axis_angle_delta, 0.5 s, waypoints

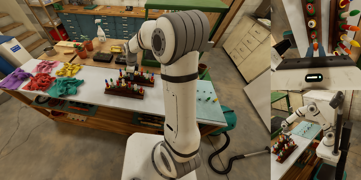R 520 243 189, 0 0 -100, 100 -7 0, 16. Base. Camera -1 159 707, 62 7 -79, 11 -99 0

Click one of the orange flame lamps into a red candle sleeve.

position: 0.0 11.0 1.3; rotation: 0.96 0.28 0.02 0.3; gripper: 0.0
base: 0.0 0.0 0.0
